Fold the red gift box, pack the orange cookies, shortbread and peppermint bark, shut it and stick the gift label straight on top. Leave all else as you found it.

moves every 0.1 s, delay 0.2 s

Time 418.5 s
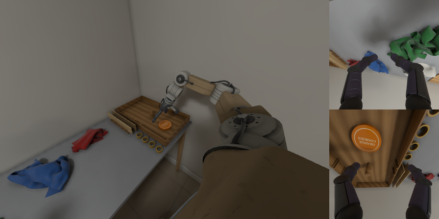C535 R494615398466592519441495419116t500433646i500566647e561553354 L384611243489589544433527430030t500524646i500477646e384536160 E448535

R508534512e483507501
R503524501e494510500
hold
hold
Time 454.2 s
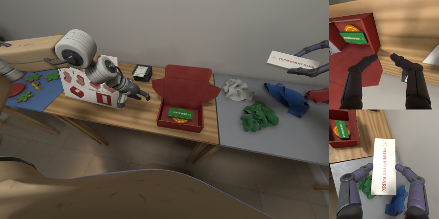C555 R613555337462571560550461577049t500467645i500533646e635523245 L472604340536589529408528528029t500523646i500478646e395537310 E510555

hold
hold
hold
hold
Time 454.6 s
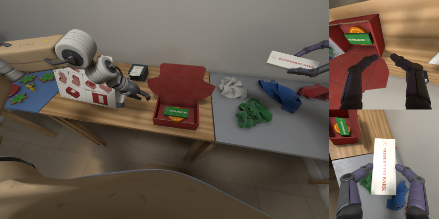C555 R613555337463571560550461577049t500467645i500533646e636523245 L472604340536589529408528528029t500523646i500478646e395537310 E510555

R483508494498498501500
R465518491496496501500
R452526488494495502500
R447529486494494502500
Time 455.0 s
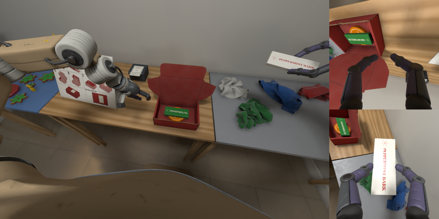C555 R611556336462571559549462578049t500467645i500533646e636524244 L473604340536589529408528528029t500523646i500478646e395537310 E510555

R445530485494494502500
R445531485493494503500 L499499499
R444531486493494503500e493507518
R444532487493493503500
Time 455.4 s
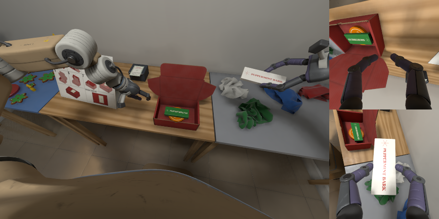C555 R591568332456575550544469584049t500467645i500533646e636529246 L473604340536589529408528528029t500523646i500478646e396537310 E510555

R443532489493493503500
R443532493493493503500
R444532501493494503500
R445532508493494503500
